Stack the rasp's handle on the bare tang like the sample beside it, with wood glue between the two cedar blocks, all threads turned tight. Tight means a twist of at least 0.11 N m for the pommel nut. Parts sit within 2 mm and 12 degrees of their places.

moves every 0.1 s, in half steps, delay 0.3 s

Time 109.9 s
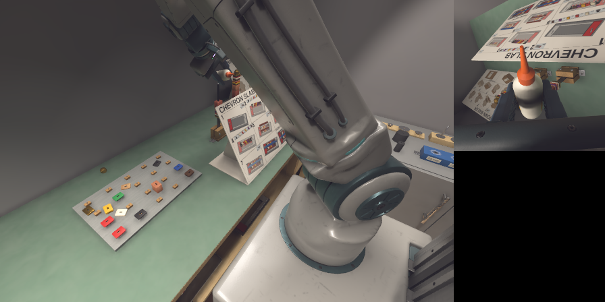C539 R498558417543574552445567451031e484487304

R491500578537514497500
R491500579537514495500
R489502579537514493500
R489502581536514491500
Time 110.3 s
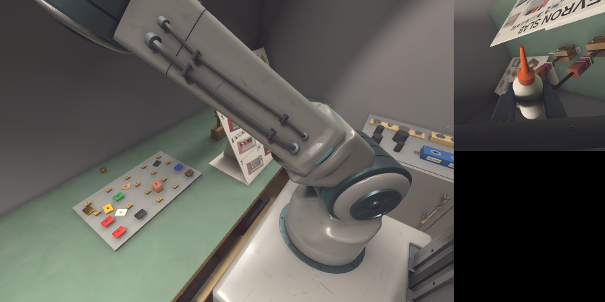C539 R495558435550556566440577479031e467507312

R491504581536514489500
R490506583536514487500e477638576
R490510585534514487500e494636586
R488514585532514484500
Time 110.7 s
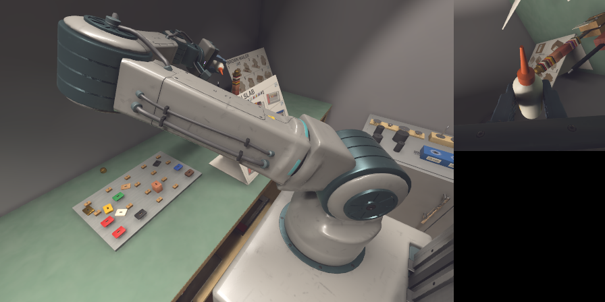C539 R493559452560536572443582506031e457531324

R490520585533516482500
R488530583531516480500
R490550571529514480500
R493568551527512480500
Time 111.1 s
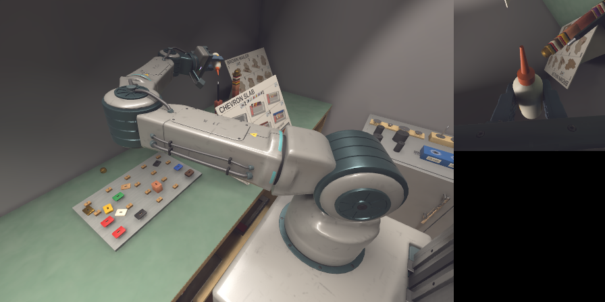C539 R491561467569515571452583529031e457552337

R498576512523510483500
R501570480516508488500
R501548462509504493500
R503528464
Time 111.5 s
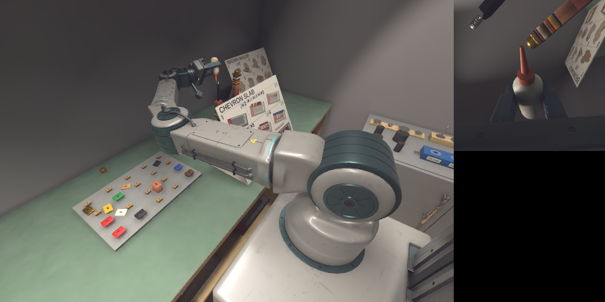C539 R490572482577488562470579553031e471577362

R503512478
R501504492
hold
hold
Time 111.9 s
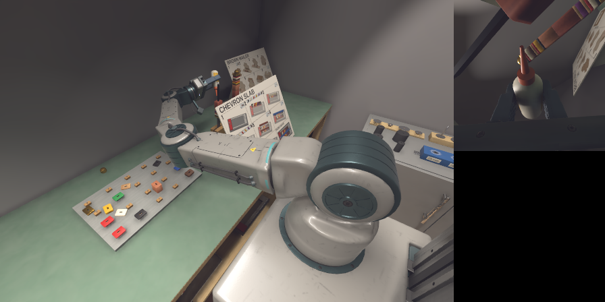C539 R490581475578481560475577558031e470584356

R497500492
R494504483
R493506481
R496508483
